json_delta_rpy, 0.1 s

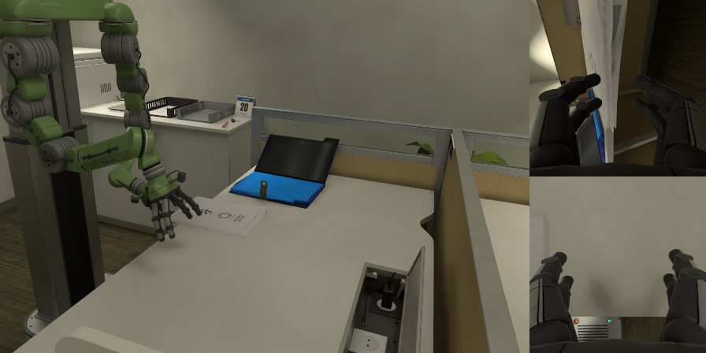R 559 -206 108, 47 0 -88, 0 -100 0, 126, tips 18 -74 147, 18 74 147, -18 74 146, -18 -74 146. L 360 74 -1, 94 0 -34, -34 1 -94, 44, tips 18 30 147, 18 -30 147, -18 -30 146, -18 30 147. Base. Camera 1130 -1113 653, -31 88 -35, 94 35 3

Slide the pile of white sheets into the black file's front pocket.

{"left": {"position": {"x": 10.7, "y": 0.3, "z": -0.2}, "rotation": {"roll": 0.0, "pitch": 0.1, "yaw": -0.5}, "grip": 0.27}}
